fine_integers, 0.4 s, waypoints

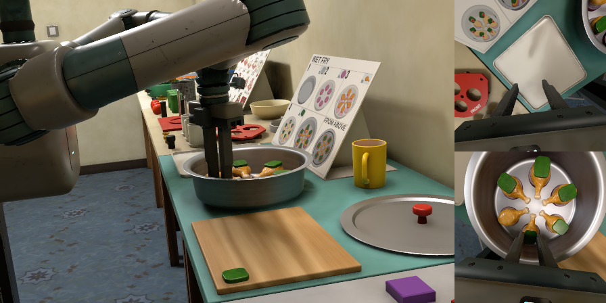R 429 -39 56, 0 0 -100, 49 -87 0, 33. L 500 347 112, 0 0 -100, -51 -86 0, 64. Base. Camera 244 -1159 391, 17 96 -24, 98 -20 -7
42875,-3884,5573,-30350,-8037,13,3270,49981,34737,11235,30314,-8247,-9,6445,0,0,0

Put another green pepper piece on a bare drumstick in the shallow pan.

42865,-3951,5511,-30357,-8041,16,5170,49988,34702,11247,30325,-8258,0,6445,-2,2,-1
